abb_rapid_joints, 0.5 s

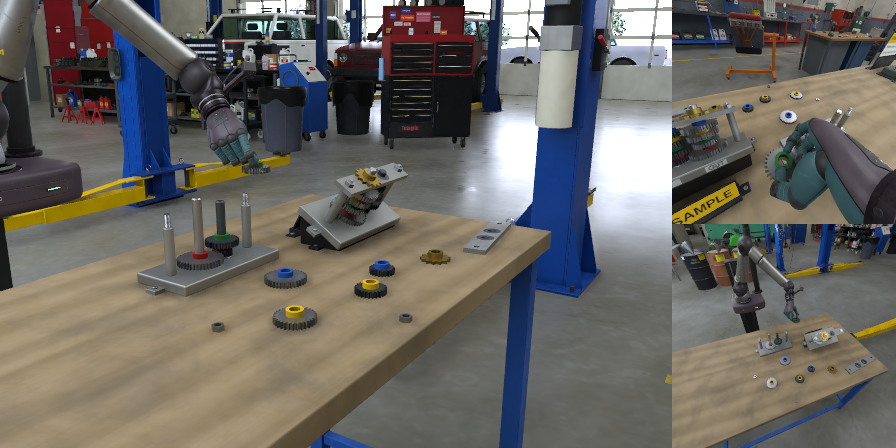R joints -36 30 16 103 108 -51 -24, 509 315 1015, 37 33 -87, 67 -75 0, 12, tips 18 28 107, 18 64 108, 7 45 63, -10 43 56, -22 42 51. Torso joints 700. Base. Camera 1371 -670 1256, -54 80 -27, 83 56 0
MoveAbsJ [-35.6,29.8,16.1,102.7,108.4,-51.2,-23.6], vmax, fine, tool0;
g_MoveTo 11.6;
Set_thumb [18.1,27.7,107.3];
Set_index [18.2,64.0,108.3];
Set_middle [6.5,44.7,63.0];
Set_ring [-10.0,42.7,56.0];
Set_little [-22.0,42.1,50.6];
Set_torso [700.1];
Set_base [0.0,0.0,0.0];

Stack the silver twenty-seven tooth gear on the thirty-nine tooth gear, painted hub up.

MoveAbsJ [-25.7,22.7,9.5,110.6,109.2,-45.1,-25.5], vmax, fine, tool0;
g_MoveTo 0.0;
Set_thumb [19.5,45.7,98.2];
Set_index [21.3,45.5,97.5];
Set_middle [6.5,44.7,62.9];
Set_ring [-10.5,42.1,56.6];
Set_little [-21.7,42.1,50.5];
Set_base [0.2,0.0,0.0];
